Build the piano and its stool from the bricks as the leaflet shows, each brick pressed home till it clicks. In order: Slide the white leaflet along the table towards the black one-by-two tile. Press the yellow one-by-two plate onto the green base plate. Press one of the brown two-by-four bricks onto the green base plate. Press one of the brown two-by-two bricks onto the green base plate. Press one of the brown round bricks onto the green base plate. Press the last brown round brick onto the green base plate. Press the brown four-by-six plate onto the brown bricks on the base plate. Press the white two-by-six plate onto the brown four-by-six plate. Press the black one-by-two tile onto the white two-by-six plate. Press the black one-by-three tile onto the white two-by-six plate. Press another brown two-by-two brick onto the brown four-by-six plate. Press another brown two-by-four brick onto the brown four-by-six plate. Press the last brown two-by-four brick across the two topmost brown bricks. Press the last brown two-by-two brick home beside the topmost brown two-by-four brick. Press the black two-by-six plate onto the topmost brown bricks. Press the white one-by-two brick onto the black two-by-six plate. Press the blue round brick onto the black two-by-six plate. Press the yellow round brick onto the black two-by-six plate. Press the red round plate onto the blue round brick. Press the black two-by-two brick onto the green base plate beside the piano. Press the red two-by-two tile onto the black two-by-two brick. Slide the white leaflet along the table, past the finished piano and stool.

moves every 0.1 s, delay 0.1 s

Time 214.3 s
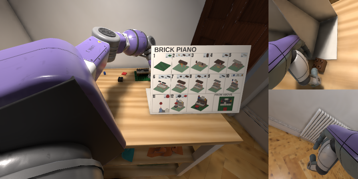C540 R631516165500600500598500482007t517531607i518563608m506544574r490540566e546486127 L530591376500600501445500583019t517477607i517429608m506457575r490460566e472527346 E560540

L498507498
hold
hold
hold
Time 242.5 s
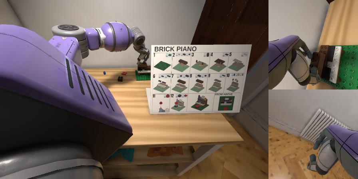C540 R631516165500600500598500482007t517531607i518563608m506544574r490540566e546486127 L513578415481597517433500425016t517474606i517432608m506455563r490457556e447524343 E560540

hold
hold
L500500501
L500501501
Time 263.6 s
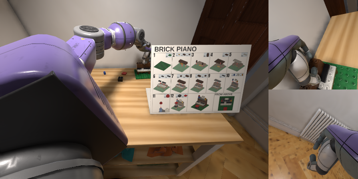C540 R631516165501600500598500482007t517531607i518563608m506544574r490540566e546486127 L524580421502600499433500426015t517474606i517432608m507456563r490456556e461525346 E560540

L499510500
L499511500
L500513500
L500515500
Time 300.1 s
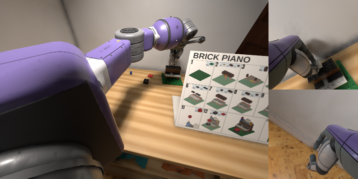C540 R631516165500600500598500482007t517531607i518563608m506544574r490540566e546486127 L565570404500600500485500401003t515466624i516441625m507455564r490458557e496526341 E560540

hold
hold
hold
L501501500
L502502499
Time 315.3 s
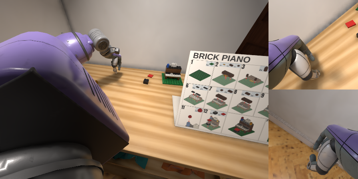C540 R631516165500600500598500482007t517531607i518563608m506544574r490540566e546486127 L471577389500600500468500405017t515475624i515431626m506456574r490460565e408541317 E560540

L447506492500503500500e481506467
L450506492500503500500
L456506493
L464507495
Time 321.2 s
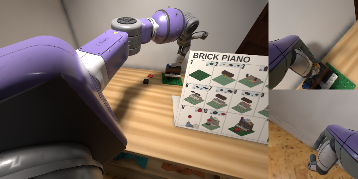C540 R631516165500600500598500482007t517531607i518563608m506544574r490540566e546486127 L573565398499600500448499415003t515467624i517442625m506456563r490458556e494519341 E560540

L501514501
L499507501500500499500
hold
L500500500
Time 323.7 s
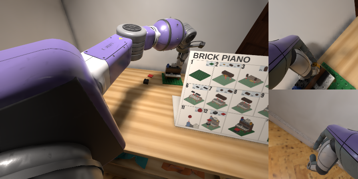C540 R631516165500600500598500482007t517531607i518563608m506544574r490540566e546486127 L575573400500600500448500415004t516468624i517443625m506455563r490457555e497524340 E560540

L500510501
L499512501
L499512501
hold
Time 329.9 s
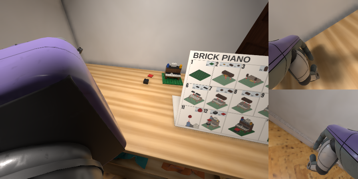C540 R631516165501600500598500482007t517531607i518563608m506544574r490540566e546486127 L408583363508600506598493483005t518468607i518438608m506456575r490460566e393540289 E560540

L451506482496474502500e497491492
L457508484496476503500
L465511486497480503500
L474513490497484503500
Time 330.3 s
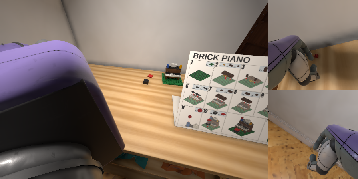C540 R631516165501600500598499482007t517531607i518563608m506544574r490540566e546486127 L386586355503600503597496522005t518468607i518438608m506456575r490460566e392537286 E560540

L483513494498489502500
L491509497499495501500
hold
hold
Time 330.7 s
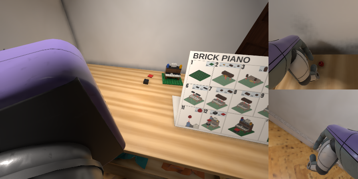C540 R631516165500600500598500482007t517531607i518563608m506544574r490540566e546486127 L378591352500600500592499539005t518468607i518438608m506456575r490460566e392539287 E560540

hold
L500500500
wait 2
L497506504500499500500
L495512507
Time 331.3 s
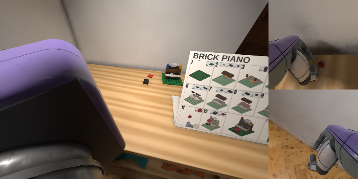C540 R631516165500600500598500482007t517531607i518563608m506544574r490540566e546486127 L377591352500600500592500539005t518468607i518438608m506456575r490460566e392539287 E560540

L496514507
L498511504
L499506501
hold
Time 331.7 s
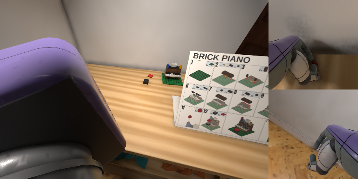C540 R631516165500600500598500482007t517531607i518563608m506544574r490540566e546486127 L376597354500600500592500540005t518468607i518438608m506456575r490460566e393541289 E560540

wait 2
Lt500495500i501505500
hold
Li501505500
Li500505500
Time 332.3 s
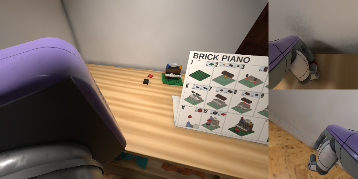C540 R631516165500600500598500482007t517531607i518563608m506544574r490540566e546486127 L376597354500600500592500540000t518464607i519442608m506456575r490460566e393541289 E560540

Lt500501500i499500500
Lt500501498i500502498m500500499r500500499
Lt501498497i501503497m500500497r500500497
Lt500495497i501506497
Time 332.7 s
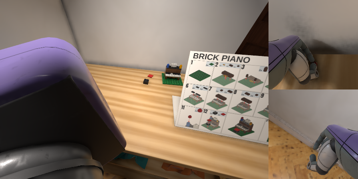C540 R631516165500600500598500482007t517531607i518563608m506544574r490540566e546486127 L376597354500600500592500540000t518464606i519444608m506456574r490460566e393541289 E560540

L500499500m500500497r500500497
L500496500t500497499i501504499m500500497r500500497
L504490499500502500500t500498499i500502499m500500497r500500497
L512483498500505500500m500500497
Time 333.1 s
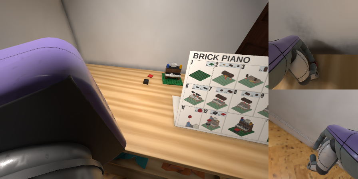C540 R631516165500600500598500482007t517531607i518563608m506544574r490540566e546486127 L376596354500600500592500540000t518465606i519445608m507456570r490460562e393541289 E560540

L524481499501512498500r500499498
L538484500502519495500r500499499e496492487
L548487501503523494500i500503499
L552489502503524494500t501497499m500500499
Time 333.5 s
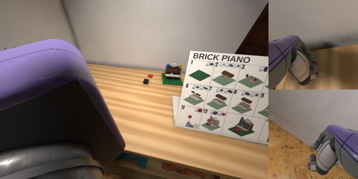C540 R631516165500600500598500482007t517531607i518563608m506544574r490540566e546486127 L386589354503600502597496523000t518465606i519445608m507456568r490459560e392538285 E560540

L554490503503523494500i501504498r500499499
L554490504502522495500t501496498m500499498r500499498
L552489505502520496500t500495498m500499497
L552489506502520496500t500494497i501505497r500499498e504499516
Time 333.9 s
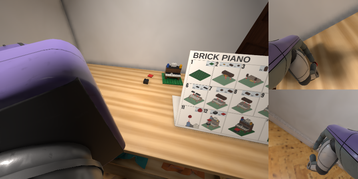C540 R631516165501600500598500482007t517531607i518563608m506544574r490540566e546486127 L410584355512599503599489488000t518465606i519445608m507456566r490458559e392539285 E560540

L553489507502519496500t500495498i501504498m500500498e505499520
L553488509502518496500e508498526
L552487510502518497500r500500499
L550487511502517498500t500497499i500503498
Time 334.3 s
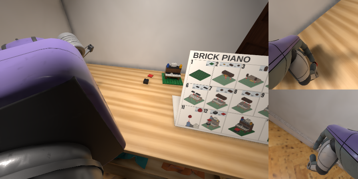C540 R631516165500600500598500482007t517531607i518563608m506544574r490540566e546486127 L433578358518598502590485460000t518465606i519445608m507455564r490457557e395538294 E560540

L551488512502516498500m500500501r500500501
L551488513502516498500m500500502
L551488515502516498500r500501502e523494536
L551489516502515499500e524490535
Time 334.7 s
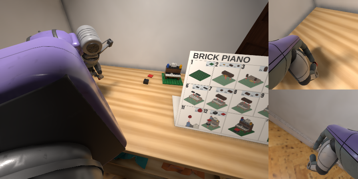C540 R631516165500600500598500482007t517531607i518563608m506544574r490540566e546486127 L453574362520598501579484440000t518465607i519445608m507455564r490457557e402537309 E560540

L551489516502514500500
L552489517503513500500t501496498i501504498
L550490518503512501500m500500499r500499499
L550491519502512501500t501495498
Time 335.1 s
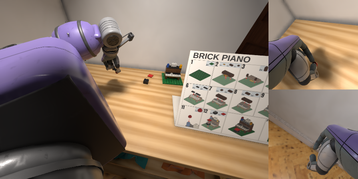C540 R631516165500600500598500482007t517531607i518563608m506544574r490540566e546486127 L479568370520598499561486422000t518465607i519445608m507455565r490458558e415533325 E560540

L551491519502511502500t500494497m500500498r500499498
L550492519502510503500t500495498i500504498m500500499r500500499
L550493520502510503500t500495497i500505497
L550493521502509503500t501494497
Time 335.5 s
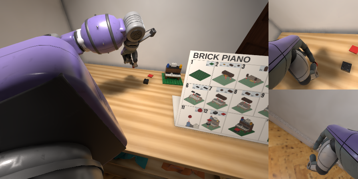C540 R631516165501600500598500482007t517531607i518563608m506544574r490540566e546486127 L501564378516599498548490413000t518465607i519445608m507455564r490457556e433529338 E560540

L550494521502508503500i501506497m500500499
Re501500500 L550494522502507504500e551494512
L550495522502507504500r500500499e552496508
L551498522502507504500e554496504
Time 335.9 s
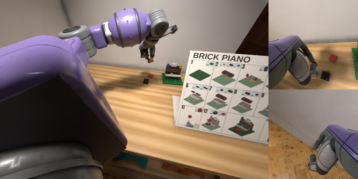C540 R631516165501600500598499482007t517531607i518563608m506544574r490540566e546486127 L523561388511599498536495407000t518465607i519445608m507455563r490457556e455525345 E560540

L550498523502507504500
L548501523502506505500
L542506520502505504500
L532515515501504503500
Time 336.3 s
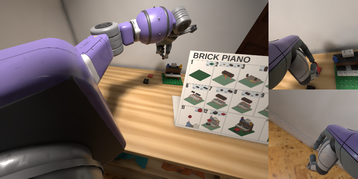C540 R631516165501600500598499482007t517531607i518563608m506544574r490540566e546486127 L545560397503600499527498404000t518465607i519445608m507455563r490457556e481522345 E560540

L520520511501503502500
L507521506
L501517502t500495497i501505497
L499509501t500496498i501503498m500500501r500500501
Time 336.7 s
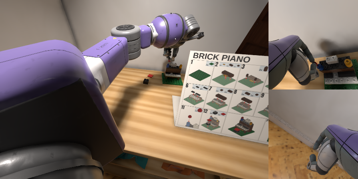C540 R631516165500600500598500482007t517531607i518563608m506544574r490540566e546486127 L554568402499600500522500403000t518465607i519445608m507455563r490457555e493524342 E560540

L499503500t500497498m500500502r500501502
Lt500497499m500500503r500501503
Lm500500503r500501503
hold
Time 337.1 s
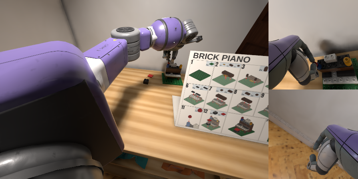C540 R631516165500600500598500482007t517531607i518563608m506544574r490540566e546486127 L554570402500600500522500403000t518465607i519445608m507455565r490458557e493525342 E560540

hold
L501500501
L502501503
L501502502m500501501r500500501
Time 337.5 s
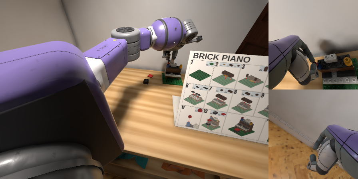C540 R631516165500600500598500482007t517531607i518563608m506544574r490540566e546486127 L554570402500600500523500403000t518465607i519445608m507455566r490459559e493525342 E560540

L500502501
hold
hold
L500500500
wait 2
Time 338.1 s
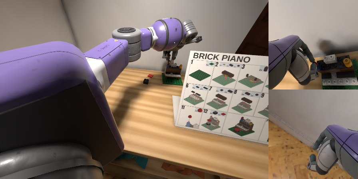C540 R631516165500600500598500482007t517531607i518563608m506544574r490540566e546486127 L555571403500600500523500403000t518465607i519445608m507456567r490459560e494526342 E560540

hold
L499501500
L498501501
L498502502
L499503501
L500504500
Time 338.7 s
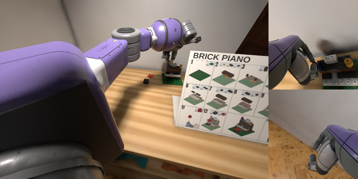C540 R631516165500600500598500482007t517531607i518563608m506544574r490540566e546486127 L554571403500600500522500403000t518465607i519445608m507456567r490459560e493526342 E560540

L500506500t501496498
L500508500i500504498m500499499r500500499
L500508500i501505497m500499498r500499498
L499509500
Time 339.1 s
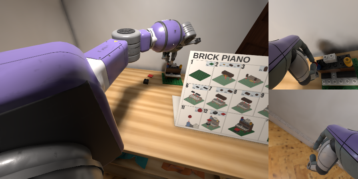C540 R631516165501600500598500482007t517531607i518563608m506544574r490540566e546487127 L554573403500600500523500403000t518465606i519445607m507456567r490458560e493526342 E560540

L500510501i501504499
L500512501
L500512501i500504499m500500501
Lt500495499
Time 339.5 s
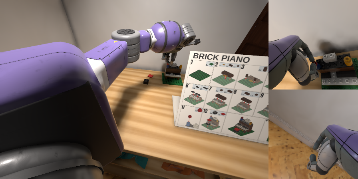C540 R631516165501600500598500482007t517531607i518563608m506544574r490540566e547487128 L554573403501600501523501403000t518465605i520445607m507455565r490458558e493527342 E560540

L500512501
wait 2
L500506501500500501500t500498500i500503500
L500500500500500500500t500501500i500501500
L500499500i500499500
L500499500t500502500i500498500
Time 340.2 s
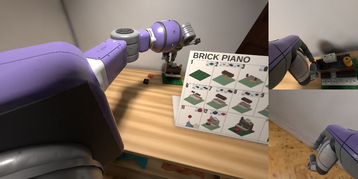C540 R631516165500600500598500482007t517531607i518563608m506544574r490540566e546486127 L554573403501600501523501403000t517466605i519445607m507456566r490458558e492526342 E560540

L500496500t500503501i500497500
L500495500t500502500i499495500m500500502r500501502
L500495500t500501500m500501505r500502504
L500496500t500500501i499497501m500501505r500501505
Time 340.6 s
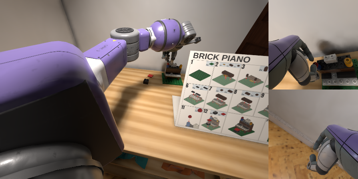C540 R631516165500600500598500482007t517531607i518563608m506544574r490540566e546486127 L554571403501600501523501403005t517468605i518440607m507456568r490458560e492526342 E560540

L500497500i500498501m500501504r500501505
hold
Lm499500502
Lr500500501
L499499499t500503500i499497500e499504501
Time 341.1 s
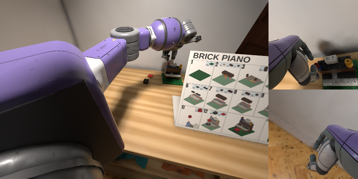C540 R631516165500600500598500482007t517531607i518563608m506544574r490540566e546486127 L554570403501600501523501403006t517468607i518438608m507457573r490460565e492525342 E560540

L495495496500503501500t500508500i499492500
L488492493500506501500t499512500i498488499m500500501
L475498488500510500500
L463510484499515500500i499495500
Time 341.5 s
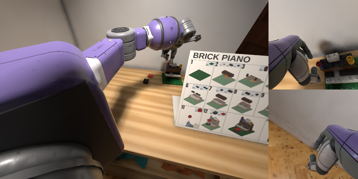C540 R631516165500600500598500482007t517531607i518563608m506544574r490540566e546486127 L552568401500600501518501402017t517476607i517430608m506457574r490460566e487525343 E560540

L458517483499517500500
L457521482499517500500
L458523482499516500500
L460523483499516500500
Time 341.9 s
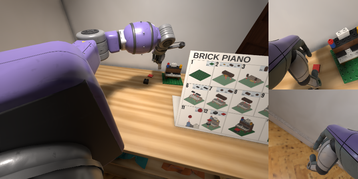C540 R631516165500600500598500482007t517531607i518563608m506544574r490540566e546486127 L534574394500600501494501400025t516481607i516425608m506457574r490460566e460528346 E560540

L465522485499514500500
L473520488499511500500
L480519491499509501500
L486515494499506500500
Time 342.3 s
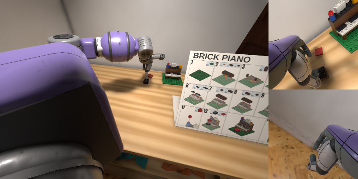C540 R631516165500600500598500482007t517531607i518563608m506544574r490540566e546486127 L519584387500600501474501404025t516481607i516425608m506457574r490460566e440531341 E560540

L492509497
L497504499500501500500
hold
hold
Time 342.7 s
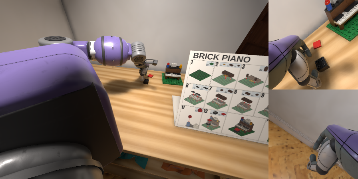C540 R631516165500600500598500482007t517531607i518563608m506544574r490540566e546486127 L515588386500600500468500405025t516481607i516425608m506457574r490460566e435531339 E560540

hold
L505506500
L510512499
L508514499
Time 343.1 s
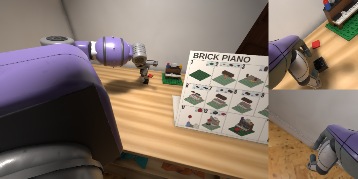C540 R631516165501600500598500482007t517531607i518563608m506544574r490540566e546486127 L517590386500600500468500405025t516481607i516425608m506457574r490460566e436531339 E560540

L504511500
L501507500
L500502500
hold
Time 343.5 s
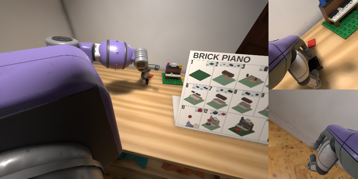C540 R631516165500600500598500482007t517531607i518563608m506544574r490540566e546486127 L518594385500600500468500405025t516481607i516425608m506457574r490460566e439532340 E560540

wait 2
Lt500498500i500503500
Lt501495500i501505500
Li501505500
Li500505500
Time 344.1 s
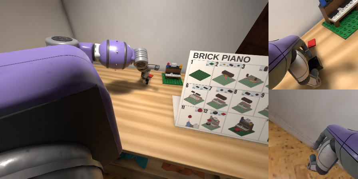C540 R631516165500600500598500482007t517531607i518563608m506544574r490540566e546486127 L518594385500600500468500405020t517478607i517429608m506457574r490460566e439532340 E560540

Lt500499500i500505500
Lt500498500i501505500
Lt500497500i501505500
Lt500500499i500502499
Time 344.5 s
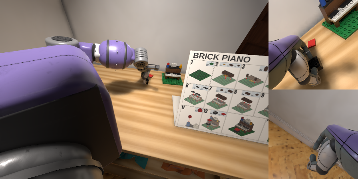C540 R631516165500600500598500482007t517531607i518563608m506544574r490540566e546486127 L518594385500600500468500405016t517476607i517433608m506457574r490460566e439532340 E560540

Lt500496498i500505497m500500498r500500499
Lt500492497i501508496m500500497r500500497
L501498500t501491497i502509496m500500497
L506489499499502501500t501490497i502511496m500500497r500500497
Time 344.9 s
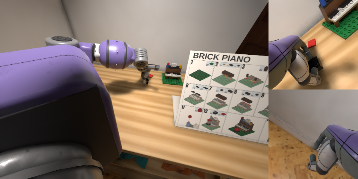C540 R631516165500600500598500482007t517531607i518563608m506544574r490540566e546486127 L518594385500600500468500405015t517475607i517433608m506457572r490460564e439532340 E560540

L513480498499507501500m500500497r500500497
L521480498500516500500t500490496m500500497
L527486499500523500500m500500497r500500497
L528490499500526500500
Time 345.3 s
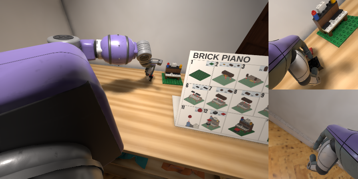C540 R631516165500600500598500482007t517531607i518563608m506544574r490540566e546486127 L525587385499600500453499412015t518475607i518434608m506457568r490460560e441531341 E560540

L527493499500528500500m501500497r500499497
L524495500500528499500
L523495500500527499500m500500497r500499498
L523495500500528499500
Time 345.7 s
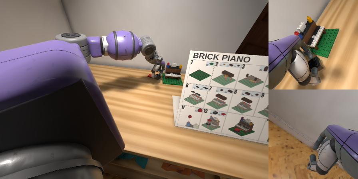C540 R631516165500600500598500482007t517531607i518563608m506544574r490540566e546486127 L537584384499600500421499439015t518475607i518434609m507457565r490459557e447530343 E560540

L523496500500528500500
L524496500500528500500m500498499r500499499
L525496499500528500500
L527497499500528499500
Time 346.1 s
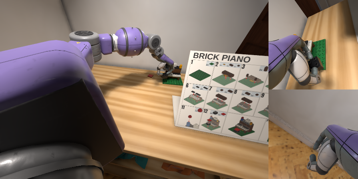C540 R631516165501600500598500482007t517531607i518563608m506544574r490540566e546486127 L547582384499600499403499476016t518475607i518434609m506456563r490458556e457529345 E560540

L529500499500526499500
L529508499500521500500
L525516499501515500500
L515519500501508500500
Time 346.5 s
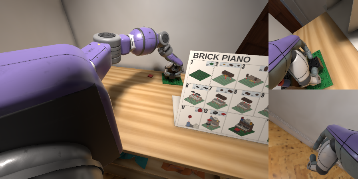C540 R631516165501600500598500482007t517531607i518563608m506544574r490540566e546486127 L560584384500600499401500511016t518475607i518434609m506455563r490457556e476530346 E560540

L504518500
L500511500
L500505501e501498500
Le502495500
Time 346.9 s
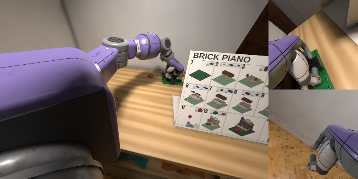C540 R631516165501600500598500482007t517531607i518563608m506544574r490540566e546486127 L562590384500600500401500516016t518475607i518434609m506455563r490457556e482533345 E560540

hold
hold
hold
L498501499
L497501498
